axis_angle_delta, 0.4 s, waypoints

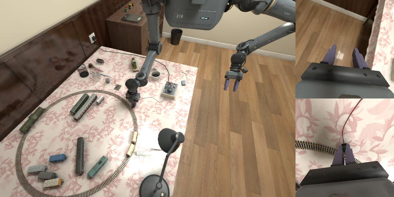R 345 -310 29, 0 0 -100, 18 98 0, 11. L 202 361 173, 64 -1 -77, 0 -100 0, 52. Base. Camera 922 -115 871, -61 -9 -79, -17 99 1

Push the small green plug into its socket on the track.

right position: 0.0 0.0 -0.3; rotation: 0.30 0.49 0.82 0.6; gripper: 0.0
left position: 0.0 0.0 0.0; rotation: -0.13 -0.25 -0.96 0.5
base: 0.0 0.0 0.0
